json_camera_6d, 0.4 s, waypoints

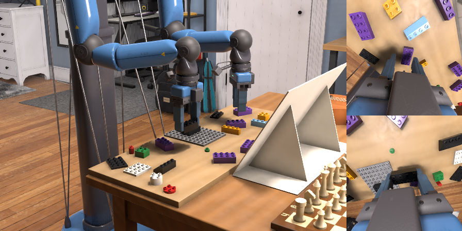R 42 25 1407, 1 95 30, -67 23 -71, 63. L 227 -33 1612, 2 95 31, 16 30 -94, 44. Base. Camera 561, -1 -95 -31
{"right": {"position": [0.042, 0.025, 1.407], "rotation": [0.743, 0.197, -0.639, -0.669, 0.229, -0.707], "gripper": 0.063}, "left": {"position": [0.227, -0.033, 1.612], "rotation": [0.987, -0.068, 0.144, 0.158, 0.300, -0.941], "gripper": 0.044}, "base": [0.000, 0.000, 0.000]}

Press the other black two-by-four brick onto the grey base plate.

{"right": {"position": [0.035, 0.000, 1.516], "rotation": [0.770, 0.194, -0.608, -0.638, 0.242, -0.731], "gripper": 0.053}, "left": {"position": [0.227, -0.033, 1.612], "rotation": [0.987, -0.068, 0.144, 0.158, 0.300, -0.941], "gripper": 0.044}, "base": [0.000, 0.000, 0.000]}
